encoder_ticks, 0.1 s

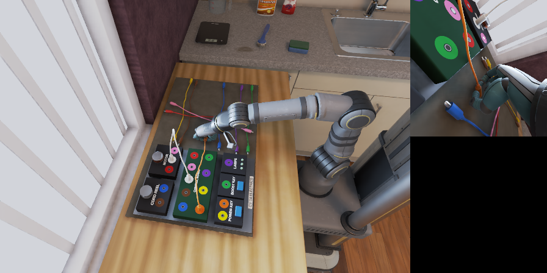R joints -32 1 -28 103 -21 41 11, 513 -7 912, 0 -25 -97, 100 0 0, 3, tips 14 27 90, 16 48 92, 6 36 56. Torso joints 357. Base. Camera 436 521 1623, 9 -61 -79, -99 -14 -1
1687,2060,1733,3220,1813,2513,2168,3,14,27,90,16,48,92,6,36,56,357,0,0,2048

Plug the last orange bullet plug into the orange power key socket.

1687,2060,1733,3220,1813,2513,2168,6,15,26,90,16,51,91,6,36,56,357,0,0,2048
